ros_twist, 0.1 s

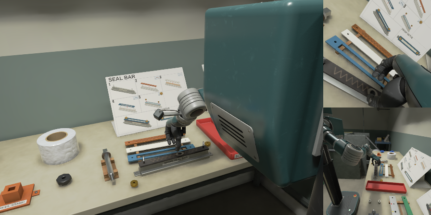R 462 43 86, -1 2 -100, 100 4 -1, 37, tips 15 21 124, 24 72 125, 6 73 125, -10 40 66, -22 39 59. Camera -214 289 526, 89 -27 -37, -31 -95 -5

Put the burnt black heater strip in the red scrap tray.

twist: {linear: {x: -0.001, y: 0.000, z: -0.050}, angular: {x: 0.00, y: 0.00, z: 0.00}}
gripper: {position: 0.037}
thumb: {thumb_x: 0.000, thumb_y: 0.000, thumb_z: 0.000}
index: {index_x: 0.000, index_y: 0.000, index_z: 0.000}
middle: {middle_x: 0.000, middle_y: 0.000, middle_z: 0.000}
ring: {ring_x: 0.000, ring_y: 0.000, ring_z: 0.000}
little: {little_x: 0.000, little_y: 0.000, little_z: 0.000}
